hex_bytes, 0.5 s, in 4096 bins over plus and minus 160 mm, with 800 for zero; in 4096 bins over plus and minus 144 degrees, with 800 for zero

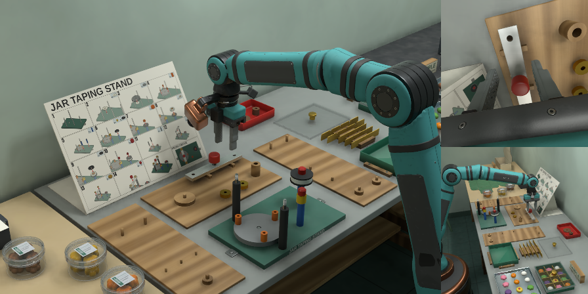R 13 927 1726, -1 100 0, 69 0 -73, 48. Base. Camera 997, 0 48 88, 100 0 0

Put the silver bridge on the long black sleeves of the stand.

778801A577FC80580790D800800800
